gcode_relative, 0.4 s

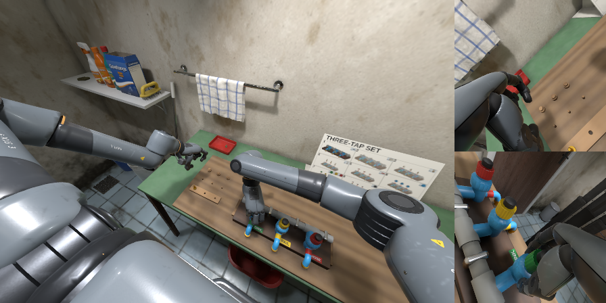R 408 73 107, 0 1 -100, -83 -56 -1, 36, tips 16 20 123, 26 74 125, 6 72 124, -14 43 56. L 455 386 181, 1 0 -100, -99 16 -1, 22, tips 18 -20 108, 26 -73 109, 6 -44 75, -13 -40 66. Base. Camera 122 40 703, 63 35 -69, 48 -88 0

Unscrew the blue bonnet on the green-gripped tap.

T1 G91 G1 X-0.3 Y0.2 Z0.5 A0.3 B0.3 C-6.8 S39.7
T1 M100 (thumb) -1.1 -13.5 2.2
T1 M100 (index) 0.6 8.9 1.4
T1 M100 (middle) 0.0 7.3 1.8
T1 M100 (ring) -0.1 -1.3 -0.1
T2 G91 G1 X0.0 Y0.0 Z0.0 A0.0 B0.0 C0.0 S21.8
